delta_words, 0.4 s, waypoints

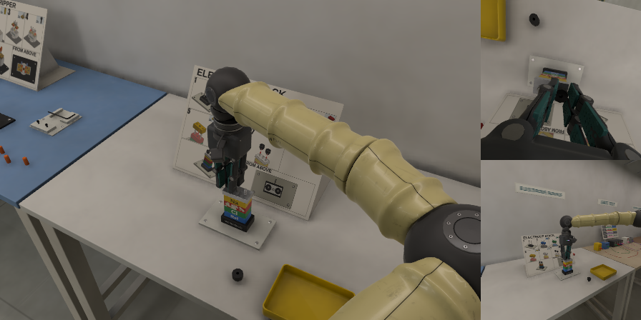R -20 600 651, 0 100 0, -83 0 56, 20. Base. Camera 744, 0 64 77, 100 -1 0

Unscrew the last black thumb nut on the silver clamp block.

R away 1 ccw 1 open 15 B500500500
